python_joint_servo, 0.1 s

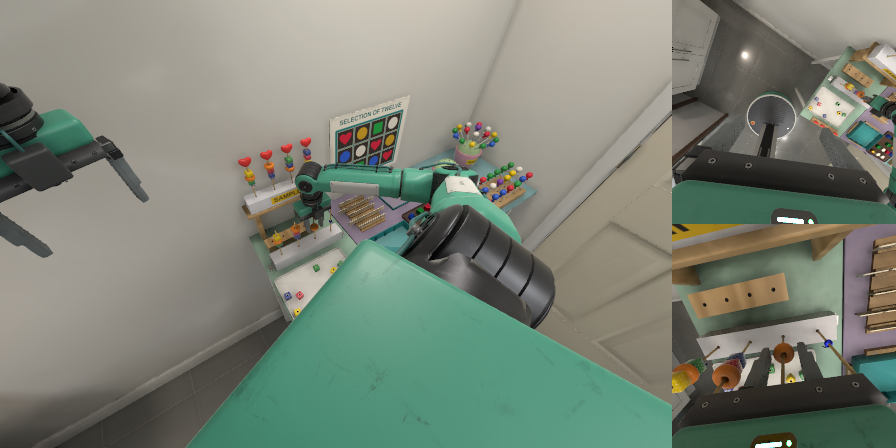R joints 20 63 -33 99 63 -83 44, 500 -480 114, 0 0 -100, -36 -93 0, 39. L joints 111 11 -86 94 -69 96 -95, 498 -58 526, 0 0 -100, 0 -100 0, 110. Torso joints 767. Camera 102 -66 775, 39 -53 -75, -80 -59 0
right.servo_j([0.342, 1.104, -0.576, 1.726, 1.102, -1.456, 0.760])
right.gripper.move(0.039)
left.servo_j([1.933, 0.195, -1.502, 1.638, -1.205, 1.680, -1.665])
left.gripper.move(0.110)
torso.move(0.767)

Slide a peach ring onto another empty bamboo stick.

right.servo_j([0.338, 1.107, -0.575, 1.733, 1.102, -1.455, 0.765])
